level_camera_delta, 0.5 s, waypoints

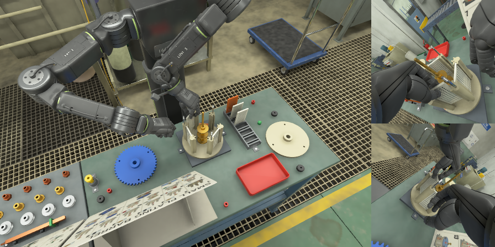R -114 672 419, 3 100 2, 90 -4 43, 17, tips 13 24 104, 20 54 106, 5 54 105, -8 34 55, -18 33 50. L -18 668 499, 5 100 -1, -88 5 47, 2, tips 12 -31 104, 20 -44 106, 6 -46 105, -8 -35 51, -18 -34 46. Base. Camera 824, -5 82 57, 100 6 0

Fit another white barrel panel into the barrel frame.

R500500500500500500500t500500500i500500500m500500500r500500500l500500500 L500528500500500500498t501494499i500501499m500502499r500500500l500500500 B500500500
